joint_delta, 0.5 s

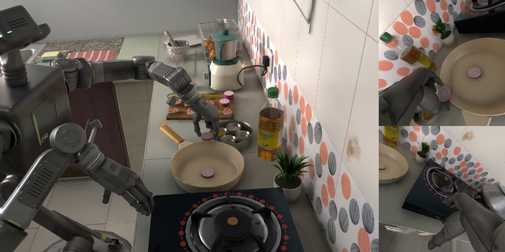R joints 70 59 -40 130 -118 101 -124, 434 -245 985, 0 0 -100, 100 0 0, 96, tips 15 -12 123, 21 106 124, 4 106 125, -13 107 122, -28 104 102. L joints 76 49 -65 105 55 -73 41, 559 205 890, 0 0 -100, -98 19 0, 27, tips 15 -16 124, 15 -72 125, 7 -44 69, -10 -41 61, -21 -40 56. Torso joints 225. Base. Camera 763 -859 1631, -21 81 -54, 98 20 -7

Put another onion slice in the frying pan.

R501500501500501500500500 L512338461469451477529485t500496500i500503500m500500500r500500500l501500500 B500500500
